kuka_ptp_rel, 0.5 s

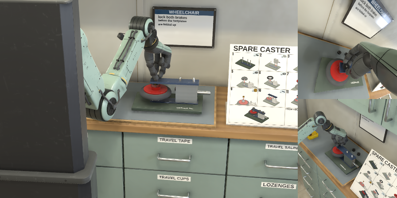R joints 21 23 102 -4 -88 6, 664 -217 1038, 1 0 -100, 88 -47 0, 12, tips 6 41 146, 31 70 149, 9 74 149, -14 51 68. Torso joints 748. Base. Camera -1099 -354 1788, 90 8 -43, 9 -100 0

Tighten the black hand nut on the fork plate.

PTP_REL {A1 -4.53, A2 1.22, A3 -1.94, A4 -12.78, A5 -3.64, A6 17.82}
GRIP(0.4)
SET_thumb({thumb_x -6.8, thumb_y 1.5, thumb_z -0.3})
SET_index({index_x -1.0, index_y -3.4, index_z -2.6})
SET_middle({middle_x 0.6, middle_y -0.7, middle_z 2.0})
SET_ring({ring_x 0.0, ring_y -0.1, ring_z -1.1})
SET_base({forward -0.1, left 0.0, turn_left -0.10})
